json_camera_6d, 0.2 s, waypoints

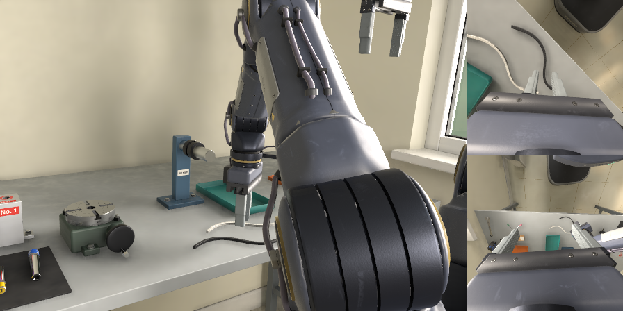R 296 -214 809, -5 97 23, -75 11 -66, 110. L 20 137 880, -5 97 23, -31 20 -93, 26. Camera 1192, 5 -97 -23
{"right": {"position": [0.296, -0.214, 0.809], "rotation": [0.663, 0.203, -0.720, -0.747, 0.114, -0.655], "gripper": 0.110}, "left": {"position": [0.020, 0.137, 0.880], "rotation": [0.948, 0.121, -0.294, -0.313, 0.198, -0.929], "gripper": 0.026}}

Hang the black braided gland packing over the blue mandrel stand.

{"right": {"position": [0.296, -0.214, 0.809], "rotation": [0.663, 0.204, -0.720, -0.747, 0.115, -0.655], "gripper": 0.110}, "left": {"position": [0.018, 0.148, 0.883], "rotation": [0.947, 0.121, -0.299, -0.318, 0.203, -0.926], "gripper": 0.026}}
